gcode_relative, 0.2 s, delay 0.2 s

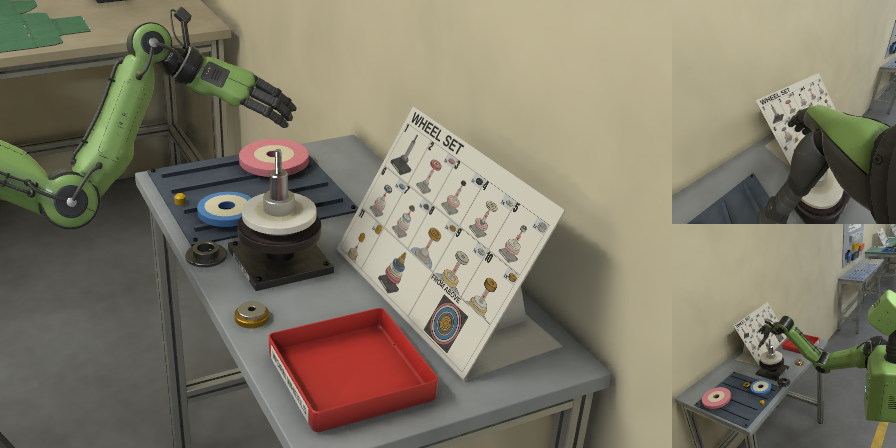R 645 -414 268, 66 9 -75, 22 -97 7, 96, tips 15 -24 117, 21 117 117, 4 118 118, -13 119 114. Base. Camera -338 -1612 930, 61 62 -50, 72 -70 2

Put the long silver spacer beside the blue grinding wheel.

G91 G1 X-12.9 Y-26.3 Z-11.7 A1.3 B2.9 C-4.4 S96.0
